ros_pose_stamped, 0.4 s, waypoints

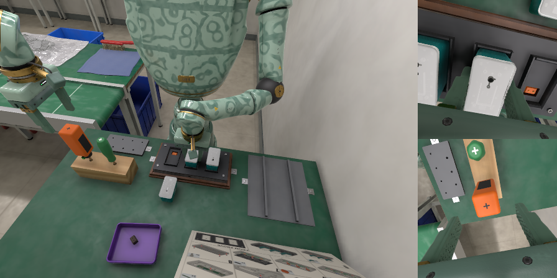R 378 -311 272, 1 -1 -100, 99 -11 1, 75. L 340 35 64, -1 0 -100, -14 -99 0, 42. Base. Camera 736 70 636, -64 3 -76, -2 100 5
right_pose: {position: {x: 0.3780, y: -0.3113, z: 0.2720}, orientation: {x: 0.745, y: 0.667, z: 0.000, w: 0.004}}
right_gripper: {position: 0.0748}
left_pose: {position: {x: 0.3397, y: 0.0349, z: 0.0638}, orientation: {x: 0.998, y: -0.068, z: -0.006, w: 0.002}}
left_gripper: {position: 0.0419}
base: {forward: 0.0000, left: 0.0000, turn_left: 0.000}

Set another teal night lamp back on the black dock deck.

right_pose: {position: {x: 0.3783, y: -0.3114, z: 0.2717}, orientation: {x: 0.745, y: 0.667, z: 0.000, w: 0.004}}
left_pose: {position: {x: 0.3400, y: 0.0347, z: 0.0614}, orientation: {x: 0.998, y: -0.068, z: -0.006, w: 0.002}}
left_gripper: {position: 0.0599}
base: {forward: -0.0001, left: 0.0000, turn_left: 0.000}
